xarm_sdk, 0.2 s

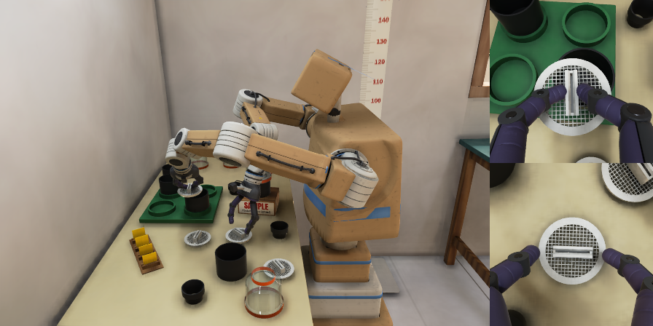R 339 58 809, 30 27 -91, 67 -74 0, 65, tips 0 -41 146, 0 40 146. L 519 -56 897, 6 -64 -77, -99 -10 0, 7, tips 0 13 145, 0 -11 146. Base. Camera 242 1063 1431, 6 -93 -37, -100 -5 -4
right.set_servo_cartesian([338.7, 58.2, 809.2, 179.7, -23.9, 42.2])
right.set_gripper_position(437)
right.move_thumb(0.0, -41.1, 145.9)
right.move_index(0.0, 40.3, 146.4)
left.set_servo_cartesian([519.0, -56.3, 896.8, 179.9, -39.8, -84.1])
left.set_gripper_position(50)
left.move_thumb(0.0, 12.7, 145.4)
left.move_index(0.0, -11.3, 145.9)
base.move(0.0, 0.0, 0.0)

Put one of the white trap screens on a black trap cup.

right.set_servo_cartesian([338.7, 57.8, 809.4, 179.7, -23.9, 42.2])
right.set_gripper_position(438)
right.move_thumb(0.0, -40.5, 146.1)
right.move_index(0.0, 40.7, 146.4)
left.set_servo_cartesian([506.1, -86.2, 890.6, 179.7, -40.3, -89.5])
left.set_gripper_position(0)
left.move_thumb(0.0, 0.9, 140.2)
left.move_index(0.0, 6.6, 138.0)
base.move(0.3, -0.3, 0.0)
